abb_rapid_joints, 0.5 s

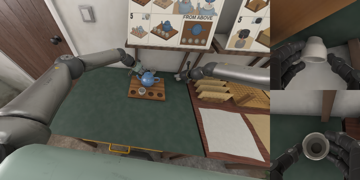R joints 95 43 -121 83 -27 -16 -150, 761 -279 824, 66 9 -74, 14 -99 0, 46, tips 0 -31 144, 23 26 146, 0 33 147, -23 27 146. L joints 83 18 -102 56 -34 3 -1, 799 34 824, 49 -44 -75, 67 74 1, 46, tips 0 31 145, 23 -26 146, 0 -33 147, -23 -25 146. Torso joints 663. Base. Camera 132 9 1383, 62 8 -78, 13 -99 0
T_ROB_R: MoveAbsJ [95.2,42.9,-121.3,83.1,-26.9,-15.9,-150.1], vmax, fine, tool0;
T_ROB_R: g_MoveTo 46.1;
T_ROB_R: Set_thumb [0.0,-30.5,144.3];
T_ROB_R: Set_index [23.0,26.0,145.6];
T_ROB_R: Set_middle [0.0,33.3,146.9];
T_ROB_R: Set_ring [-23.0,26.7,145.9];
T_ROB_L: MoveAbsJ [83.1,17.8,-101.5,55.9,-33.6,3.4,-1.4], vmax, fine, tool0;
T_ROB_L: g_MoveTo 45.9;
T_ROB_L: Set_thumb [0.0,30.7,144.8];
T_ROB_L: Set_index [23.0,-25.8,146.2];
T_ROB_L: Set_middle [0.0,-32.9,147.0];
T_ROB_L: Set_ring [-23.0,-25.2,146.0];
Set_torso [663.2];
Set_base [0.0,0.0,0.0];

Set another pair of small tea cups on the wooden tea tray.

T_ROB_R: MoveAbsJ [97.7,45.1,-121.0,87.1,-29.0,-16.4,-150.3], vmax, fine, tool0;
T_ROB_R: g_MoveTo 31.1;
T_ROB_R: Set_thumb [0.0,-24.3,142.9];
T_ROB_R: Set_middle [0.0,23.6,144.9];
T_ROB_R: Set_ring [-23.0,24.4,145.8];
T_ROB_L: MoveAbsJ [84.8,21.7,-100.6,61.9,-35.2,1.7,-0.4], vmax, fine, tool0;
T_ROB_L: g_MoveTo 31.2;
T_ROB_L: Set_thumb [0.0,23.2,143.5];
T_ROB_L: Set_index [23.0,-24.2,145.9];
T_ROB_L: Set_middle [0.0,-23.9,146.0];
T_ROB_L: Set_ring [-23.0,-25.5,146.1];
Set_base [-0.1,0.0,0.0];
